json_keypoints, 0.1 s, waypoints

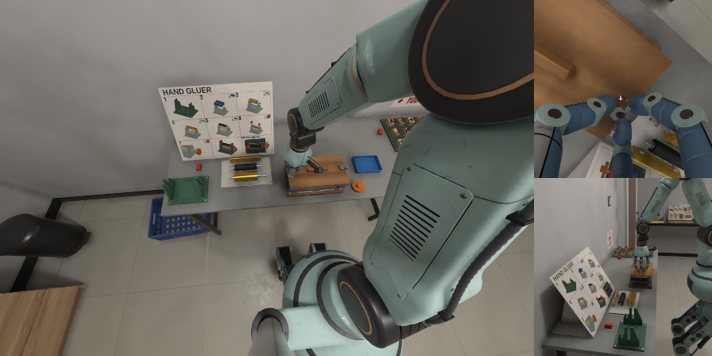R 348 79 119, 0 0 -100, -11 99 0, 14, tips 0 -16 146, 12 6 145, -14 7 145. Base. Camera 36 204 703, 44 -4 -90, -9 -100 0
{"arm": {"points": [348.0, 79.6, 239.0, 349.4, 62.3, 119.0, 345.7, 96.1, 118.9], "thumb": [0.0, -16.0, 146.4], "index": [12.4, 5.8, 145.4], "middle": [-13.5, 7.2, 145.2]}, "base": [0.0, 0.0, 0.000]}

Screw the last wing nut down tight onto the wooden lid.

{"arm": {"points": [347.3, 79.5, 233.4, 348.9, 68.9, 113.5, 346.7, 89.2, 113.4], "thumb": [-1.0, -6.0, 141.5], "index": [10.7, 1.4, 143.6], "middle": [-7.3, -1.5, 141.7]}, "base": [-0.1, 0.1, 0.000]}
